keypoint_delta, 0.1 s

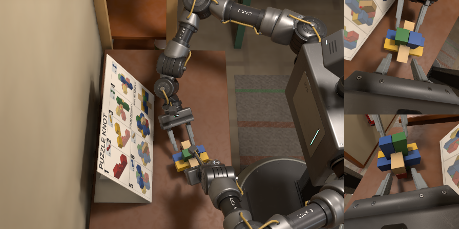R 56 1572 775, 29 55 -78, -94 -1 -35, 52. L 96 1534 668, -18 85 49, 94 0 35, 52. Base. Camera 2440, 1 87 50, 100 -1 0

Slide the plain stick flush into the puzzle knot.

R490470526501500499501499499 L507459485499501500499501500 B500500500
